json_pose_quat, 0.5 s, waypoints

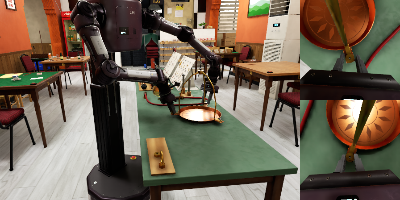R 323 158 41, 16 34 -93, 91 -42 0, 23. L 412 427 40, -6 -37 -93, -99 17 0, 32. Base. Camera 979 -826 492, -62 73 -31, 77 64 -3
{"right": {"position": [0.323, 0.158, 0.041], "rotation": [0.101, -0.828, -0.528, -0.160], "gripper": 0.023}, "left": {"position": [0.412, 0.427, 0.040], "rotation": [0.144, 0.634, -0.750, 0.125], "gripper": 0.032}, "base": [0.000, 0.000, 0.000]}

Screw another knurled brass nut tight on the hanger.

{"right": {"position": [0.324, 0.158, 0.042], "rotation": [0.099, -0.844, -0.501, -0.164], "gripper": 0.039}, "left": {"position": [0.410, 0.426, 0.041], "rotation": [0.060, 0.937, -0.290, 0.185]}, "base": [0.000, 0.000, 0.001]}
